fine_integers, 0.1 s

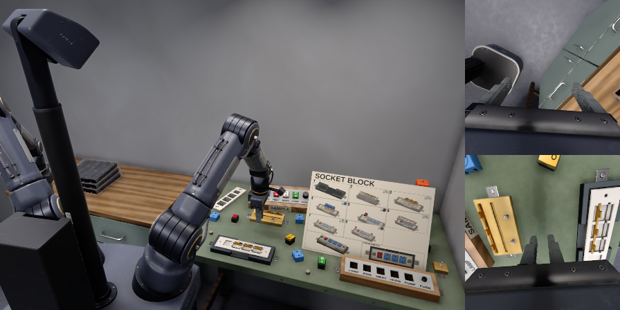R 516 -353 76, 0 0 -100, -99 13 1, 18. L 332 471 180, 0 0 -100, 92 40 0, 110. Base. Camera -561 -511 877, 88 21 -43, 22 -97 -3
51634,-35280,7574,20720,-23581,-73,1848,33153,47102,18016,17262,26243,-68,11000,0,0,0

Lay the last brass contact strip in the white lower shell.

56961,-36466,7591,20782,-23533,22,1848,33152,47121,17985,17261,26247,-73,11000,-3,0,0
